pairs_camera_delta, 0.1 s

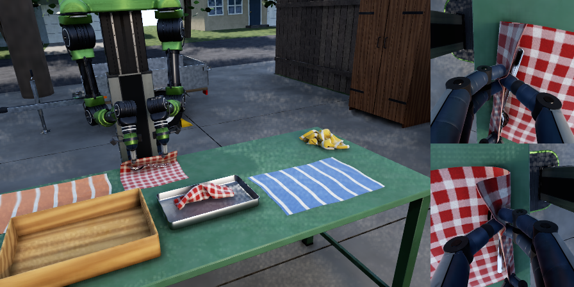R -368 73 1453, -6 78 62, -34 -60 72, 0, tips 0 -6 146, 12 4 147, -12 4 148. L -241 49 1500, -7 78 62, 38 59 -71, 0, tips 0 6 146, 12 -4 147, -12 -4 148. Base. Camera 673, -5 -92 -39

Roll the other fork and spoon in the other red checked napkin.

R: position x=+6 y=+11 z=-10 rotation rx=+8.4 ry=-1.5 rz=+3.7 thumb thumb_x=+0 thumb_y=+17 thumb_z=-9 index index_x=+0 index_y=-13 index_z=-7 middle middle_x=+0 middle_y=-15 middle_z=-7 | L: position x=+6 y=+13 z=-9 rotation rx=+8.6 ry=-1.7 rz=+3.0 thumb thumb_x=+0 thumb_y=-16 thumb_z=-8 index index_x=+0 index_y=+12 index_z=-6 middle middle_x=+0 middle_y=+15 middle_z=-7 | base forward=+0 left=+0 turn_left=+0.0
